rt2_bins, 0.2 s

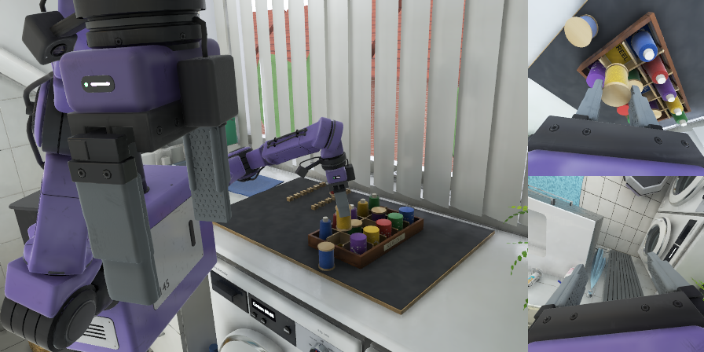R 402 -410 494, 0 0 -100, 0 100 0, 94. L 384 425 146, 18 4 -98, -23 97 0, 42. Base. Camera 546 -631 622, -32 89 -33, 95 31 -7

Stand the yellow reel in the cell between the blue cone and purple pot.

0 128 128 128 128 128 128 0 127 128 121 128 128 128 169 128 128 128
